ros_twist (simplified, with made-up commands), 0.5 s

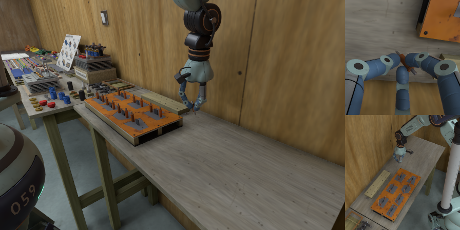R 426 303 48, -3 11 -99, -33 94 11, 9, tips 0 -12 146, 11 6 147, -11 6 147. Base. Camera 343 -292 289, 2 91 -42, 100 -3 -2

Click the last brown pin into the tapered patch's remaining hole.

twist: {linear: {x: -0.034, y: 0.109, z: -0.001}, angular: {x: 0.71, y: 0.31, z: 0.21}}
gripper: {position: 0.006}
thumb: {thumb_x: 0.000, thumb_y: 0.000, thumb_z: 0.000}
index: {index_x: 0.000, index_y: 0.000, index_z: 0.000}
middle: {middle_x: 0.000, middle_y: 0.000, middle_z: 0.000}
cmd_vel: {linear: {x: 0.000, y: 0.000}, angular: {z: 0.000}}
